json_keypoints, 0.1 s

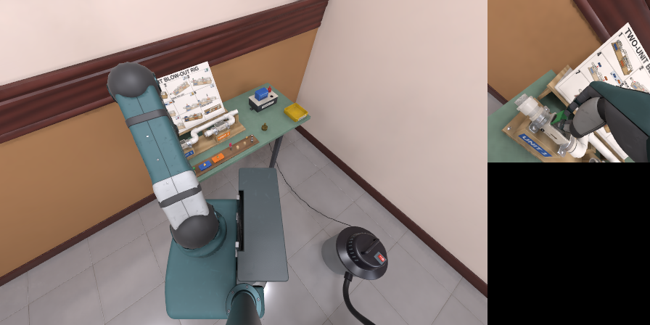R 313 -502 157, -7 -10 -99, 56 -83 4, 2, tips 16 34 124, 16 57 126, 7 44 65. Base. Head -90 58. Camera -60 104 912, 0 -53 -85, -100 0 0
{"arm": {"points": [321.1, -489.8, 275.9, 307.0, -492.7, 156.3, 318.9, -510.5, 157.3], "thumb": [15.7, 34.1, 124.0], "index": [16.4, 57.1, 125.9], "middle": [6.7, 44.1, 65.0]}, "base": [0.0, 0.0, 0.000], "head": [-1.572, 1.014]}

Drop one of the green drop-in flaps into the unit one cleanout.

{"arm": {"points": [321.0, -489.9, 268.7, 307.3, -493.2, 149.1, 318.6, -510.0, 150.0], "thumb": [16.3, 39.3, 122.1], "index": [17.2, 51.8, 123.9], "middle": [6.7, 44.1, 65.1]}}
